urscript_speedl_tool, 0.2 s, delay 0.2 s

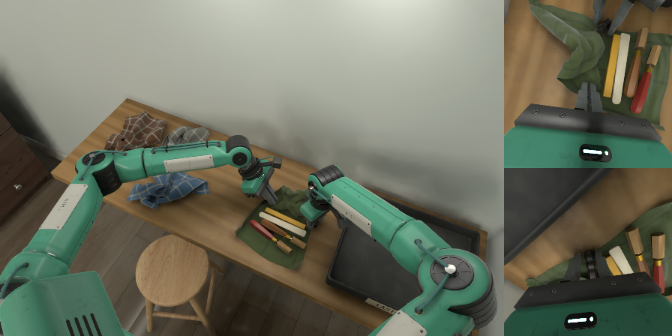R 188 911 480, 1 100 0, -78 1 -62, 28. L 66 911 555, 49 84 -23, -44 1 -90, 4. Base. Camera 927, 0 80 60, 100 0 0

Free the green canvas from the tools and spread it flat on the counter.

speedl(in_tool([0.000, 0.000, 0.000, 0.00, 0.00, 0.00]), a=5) # right
rq_move(198) # right
speedl(in_tool([0.000, 0.000, 0.000, 0.00, 0.00, 0.00]), a=5) # left
rq_move(239) # left
set_base([0.000, 0.000, 0.00])
